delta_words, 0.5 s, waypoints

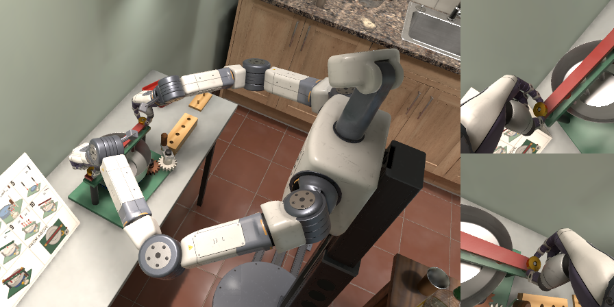R -125 1036 1045, 1 100 1, -80 0 61, 13, tips 17 26 124, 15 65 125, 6 44 64, -10 41 58, -22 41 52. L -244 1036 801, 0 100 0, 75 0 -66, 9, tips 10 -30 124, 22 -65 126, 7 -44 66, -9 -40 58, -21 -39 53. Base. Camera 1227, 13 74 66, 99 -17 0

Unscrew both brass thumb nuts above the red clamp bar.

R right 0 ccw 16 tipleft 1 open 7t500494500i500507500m500500501r500500501l500500501 L left 1 up 1 away 1 ccw 20 open 7t500507499i500494500m500500501r500501501l500500501 B500500500
